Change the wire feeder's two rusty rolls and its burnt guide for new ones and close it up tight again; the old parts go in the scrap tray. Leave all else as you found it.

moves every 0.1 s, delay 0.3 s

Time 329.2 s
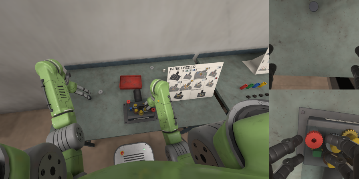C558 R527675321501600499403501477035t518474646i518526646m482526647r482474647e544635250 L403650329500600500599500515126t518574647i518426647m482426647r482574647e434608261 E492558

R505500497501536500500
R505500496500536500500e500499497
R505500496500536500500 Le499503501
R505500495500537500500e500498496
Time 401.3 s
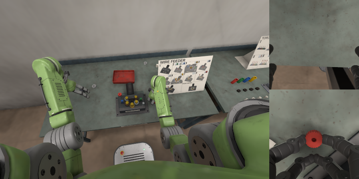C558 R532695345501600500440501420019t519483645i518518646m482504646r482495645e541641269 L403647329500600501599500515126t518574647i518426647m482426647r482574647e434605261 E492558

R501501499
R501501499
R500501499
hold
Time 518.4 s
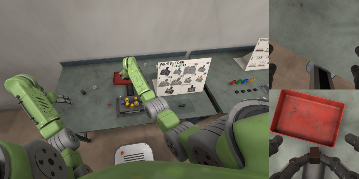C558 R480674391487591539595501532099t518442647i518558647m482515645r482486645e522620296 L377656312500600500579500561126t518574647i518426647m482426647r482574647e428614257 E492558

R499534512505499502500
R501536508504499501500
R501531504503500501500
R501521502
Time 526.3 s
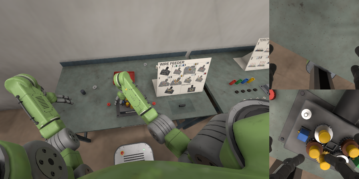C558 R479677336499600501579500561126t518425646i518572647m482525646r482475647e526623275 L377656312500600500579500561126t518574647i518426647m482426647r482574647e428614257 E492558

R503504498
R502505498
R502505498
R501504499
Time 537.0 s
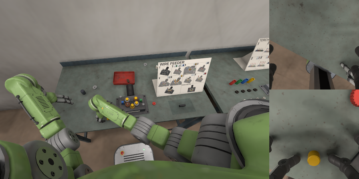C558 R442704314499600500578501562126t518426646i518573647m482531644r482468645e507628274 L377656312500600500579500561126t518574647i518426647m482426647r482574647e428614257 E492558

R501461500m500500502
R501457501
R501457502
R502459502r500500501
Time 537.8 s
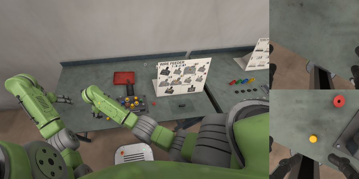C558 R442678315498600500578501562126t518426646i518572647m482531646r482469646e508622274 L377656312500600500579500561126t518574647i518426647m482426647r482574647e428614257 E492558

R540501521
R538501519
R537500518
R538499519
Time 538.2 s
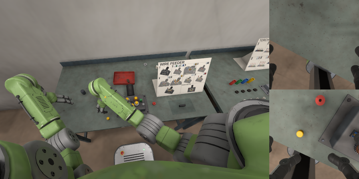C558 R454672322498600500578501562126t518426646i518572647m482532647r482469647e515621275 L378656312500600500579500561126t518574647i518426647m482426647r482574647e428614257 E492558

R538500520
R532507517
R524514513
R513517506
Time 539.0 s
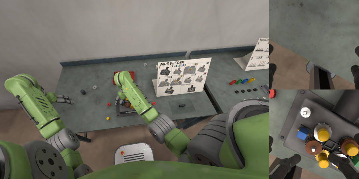C558 R479677336499600500578501562126t518426646i518572647m482531647r482469647e526624275 L377656312500600500579500561126t518574647i518426647m482426647r482574647e427614257 E492558

hold
hold
hold
hold
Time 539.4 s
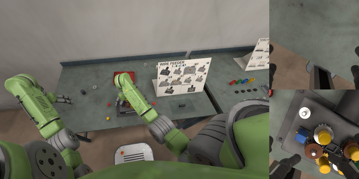C558 R479680336499600500578501562126t518426646i518572647m482531647r482469647e526625275 L377656312500600500579500561126t518574647i518426647m482426647r482574647e428614257 E492558

hold
R501502498
R501504497
R501505497
R502505499
R502504500
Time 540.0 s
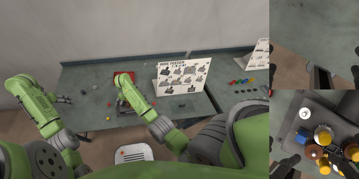C558 R479681336499600500578501562126t518426646i518572647m482531647r482469647e526625275 L377656312500600500579500561126t518574647i518426647m482426647r482574647e428614257 E492558

R501504500
R501505499
R502505499
R502504499
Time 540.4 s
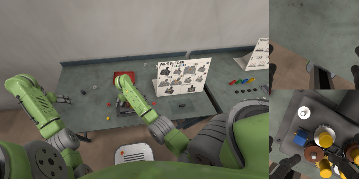C558 R479683336499600500578501562126t518426646i518572647m482531647r482469647e526626274 L377656312500600500579500561126t518574647i518426647m482426647r482574647e427614257 E492558

R501503500
R500503500
R500503499
hold
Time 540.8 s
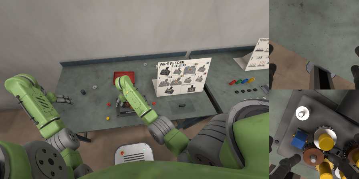C558 R480685336499600500578501562126t518426646i518572647m482531647r482469647e526627274 L377656312500600500579500561126t518574647i518426647m482426647r482574647e428614257 E492558

hold
Rm500499499r500504500
Rm500501500r500510502
Rm500498500r500520495
Rm500489502r500520494
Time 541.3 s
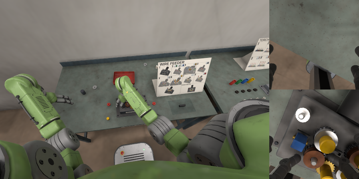C558 R479687336499600500578501562126t518426646i518572647m482532647r482469647e526627274 L377656312500600500579500561126t518574647i518426647m482426647r482574647e428614257 E492558

Rr500520493
Rr500519493
Rr500519493
Rr500519493
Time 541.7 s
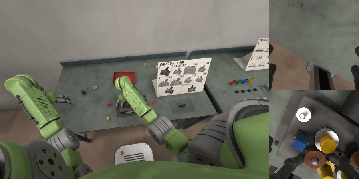C558 R479687336499600500578501562126t518426646i518572647m482533648r482477647e526627274 L377656312500600500579500561126t518574647i518426647m482426647r482574647e428614257 E492558

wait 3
R503499500
R503498500m500489498
R503497500
hold
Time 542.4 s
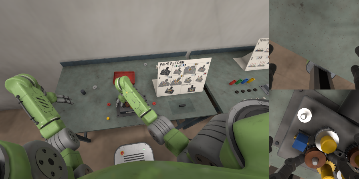C558 R479686336499600500578500562126t518426646i518572647m482532650r482478647e526627275 L378656312500600500579500561126t518574647i518426647m482426647r482574647e428614257 E492558

R503496500
R502495500
R502494500
R502492500
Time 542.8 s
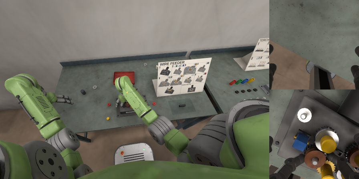C558 R479686336499600500578501562126t518426646i518572647m482531650r482478647e527627274 L378656312500600500579500561126t518574647i518426647m482426647r482574647e428614257 E492558

R502492501m500493499
R502493501m500495499
R503493501m500494499
R503493501t500499500
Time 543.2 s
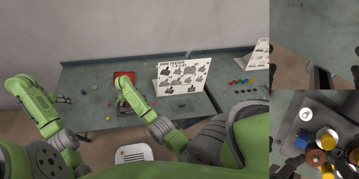C558 R479684336499600500578501562126t518426646i518572647m482527649r482479646e527626274 L378656312500600500579500561126t518574647i518426647m482426647r482574647e428614257 E492558

R503494501
R503494501
R503494501
R503495501
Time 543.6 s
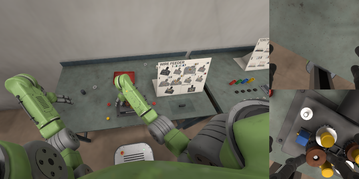C558 R479682336499600500578501562126t518425646i518572647m482528650r482480646e526626275 L378656312500600500579500561126t518574647i518426647m482426647r482574647e428614257 E492558

hold
Rm500488498
Rr500513495
hold
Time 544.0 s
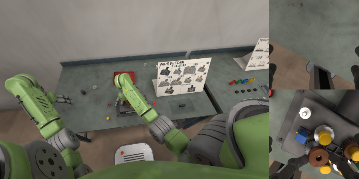C558 R479680336499600500578501562126t518425646i518572647m482532650r482484645e526625275 L377656312500600500579500561126t518574647i518426647m482426647r482574647e428614257 E492558

hold
hold
R501499499
hold
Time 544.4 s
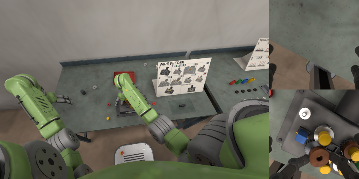C558 R479680336499600500578501562126t518425646i518572647m482533650r482485644e526625275 L377656312500600500579500561126t518574647i518426647m482426647r482574647e428614257 E492558

R501497499
R501493499
R501489499
R501486500
R502484500
R502483500
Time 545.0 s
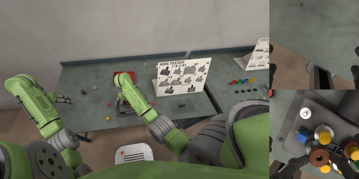C558 R479679336499600500578501562126t518425646i518572647m482533650r482485644e526624275 L377656312500600500579500561126t518574647i518426647m482426647r482574647e427614257 E492558

R501485499
R501488499
R501492498
hold
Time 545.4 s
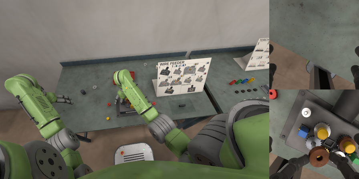C558 R479673336499600500578501562126t518425646i518572647m482533650r482485644e526622275 L377656312500600500579500561126t518574647i518426647m482426647r482574647e428614257 E492558

hold
hold
hold
hold
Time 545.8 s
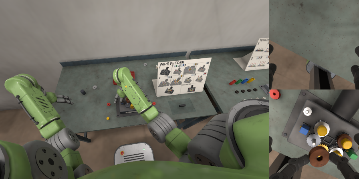C558 R479669336499600500578501562126t518425646i518572647m482533650r482485644e526620276 L377656312500600500579500561126t518574647i518426647m482426647r482574647e428614257 E492558

B505505500
B514512500
B525521500
B534529500
B540535499
B545539499
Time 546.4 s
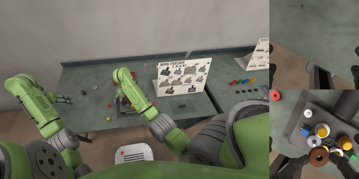C558 R478669337498600500578501562126t518425646i518572647m482533650r482485644e523620278 L376655313499600501579500561126t518574647i518426647m482426647r482574647e425614259 E492558

B548541499
B547540500
B544538500
B540535499
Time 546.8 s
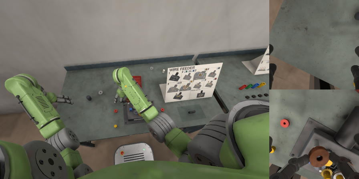C558 R479670336499600500578501562126t518425646i518572647m482533650r482485644e525620276 L377656312500600500579500561126t518574647i518426647m482426647r482574647e427614257 E492558

B534529499
B526522500
B516514500
hold
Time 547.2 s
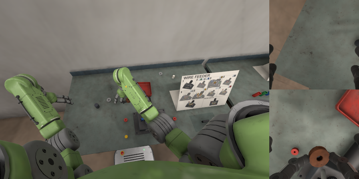C558 R480670336499600500578501562126t518425646i518572647m482533650r482485644e527620274 L378656312500600500579500561126t518574647i518426647m482426647r482574647e429614256 E492558

hold
R505498497 B500500500
R508500504
R510504513
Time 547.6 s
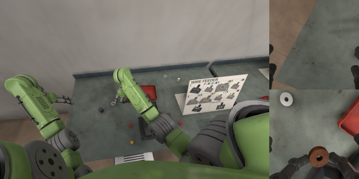C559 R481670335499600500578501562126t518425646i518572647m482533650r482485644e528620273 L379656311500600500579500561126t518574647i518426647m482426647r482574647e430614255 E492558

R516508522
R524509526
R528509525
R529509524
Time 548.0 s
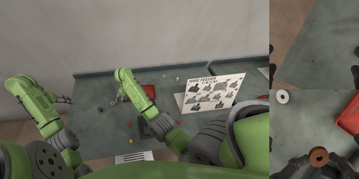C558 R481670339499600500578501562126t518425646i518572647m482533650r482485644e525620278 L377655313499600501579500561126t518574647i518426647m482426647r482574647e426614258 E492558

R528509522
R526509523
R524511524501500500500
R523515524
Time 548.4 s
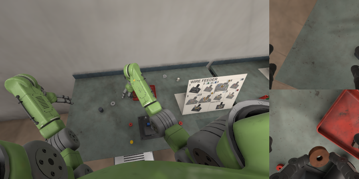C558 R493675349499600499578501562126t518425646i518572647m482533650r482485644e529621281 L378656312500600500579500561126t518574647i518426647m482426647r482574647e428614256 E492558

R521522520
R518527515
R514524511
R510517507
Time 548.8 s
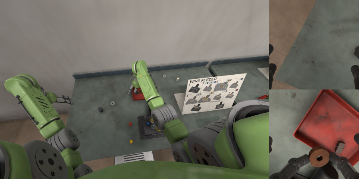C558 R503680361499600500578501562126t518425646i518572647m482533650r482485644e530621289 L377656312500600500579500561126t518574647i518426647m482426647r482574647e427614257 E492558

R505508503
hold
hold
R500499499501500500500
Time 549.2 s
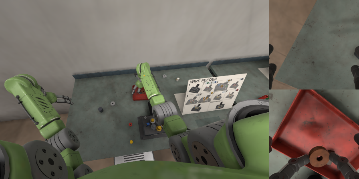C558 R509690366499600500578501562126t518425646i518572647m482533650r482485644e531623292 L377656312500600500579500561126t518574647i518426647m482426647r482574647e427614257 E492558

hold
Rt500508501i500497500
Rt500517503i500490502
Rt500532505i500478505
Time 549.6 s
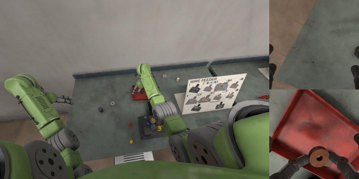C558 R509691367499600500578501562126t518425646i518572647m482533650r482485644e532623292 L377656312500600500579500561126t518574647i518426647m482426647r482574647e428614257 E492558

Rt500532502i500478504
Rt500527499i500478503
Rt500518496i500483500
Ri500487499
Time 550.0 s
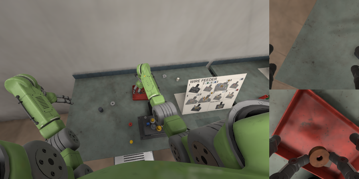C558 R509691367499600501578501562103t518443650i518562649m482533650r482485644e531623292 L377656312500600500579500561126t518574647i518426647m482426647r482574647e427614257 E492558

Ri500490498
hold
hold
R501500499
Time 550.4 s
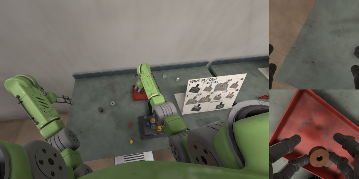C558 R509691367499600501578501562050t518473648i518538651m482533650r482485644e532623292 L377656312500600500579500561126t518574647i518426647m482426647r482574647e427614257 E492558

R501503500
R501505500
R502505500
R502504500
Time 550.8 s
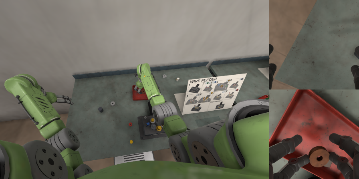C558 R509692367499600501578501562043t518474647i518533650m482533650r482485644e531623292 L377656312500600500579500561126t518574647i518426647m482426647r482574647e427614257 E492558

R501504499
R500505499
R500505499
R501504499
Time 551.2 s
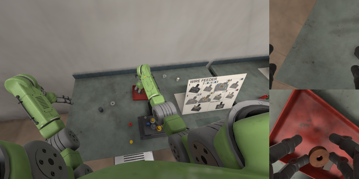C558 R509694367499600501578501562043t518474647i518533650m482533650r482485644e532624293 L377656312500600500579500561126t518574647i518426647m482426647r482574647e427614257 E492558

R501505498
R501505499
R501505500
R501504500
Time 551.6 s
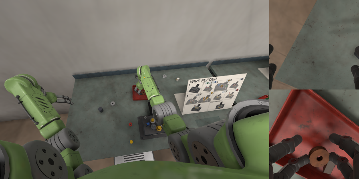C558 R509697367499600501578501562043t518474647i518533650m482533650r482485644e531624293 L377656312500600500579500561126t518574647i518426647m482426647r482574647e427614257 E492558

R501504499
R500503499
R500502499
R500501499
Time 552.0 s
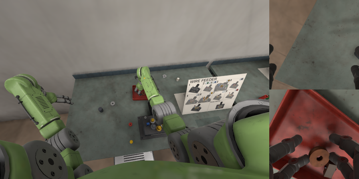C558 R509699367499600500578501562043t518474647i518533650m482533650r482485644e531625293 L377656312500600500579500561126t518574647i518426647m482426647r482574647e427614257 E492558

R501501499
R502501499
R502501499
R501501499
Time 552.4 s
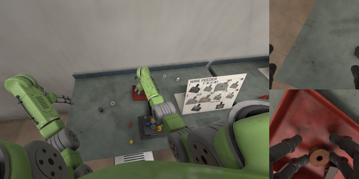C558 R509700367499600501578501562043t518474647i518533650m482533650r482485644e531625293 L377656312500600500579500561126t518574647i518426647m482426647r482574647e427614257 E492558

R501501499
R500501499
R500501499
hold
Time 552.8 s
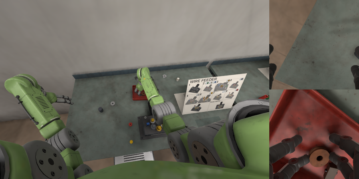C558 R509701367499600501578501562043t518474647i518533650m482533650r482485644e531625294 L377656312500600500579500561126t518574647i518426647m482426647r482574647e427614257 E492558

R501499499
hold
hold
hold
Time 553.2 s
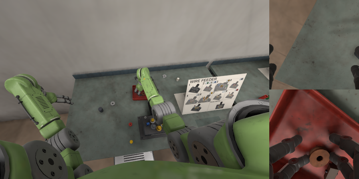C558 R509701367499600501578500562043t518474647i518533650m482533650r482485644e531625294 L377656312500600500579500561126t518574647i518426647m482426647r482574647e427614257 E492558

hold
hold
Ri500494497m500498499r500504498
Rm500513500r500489499
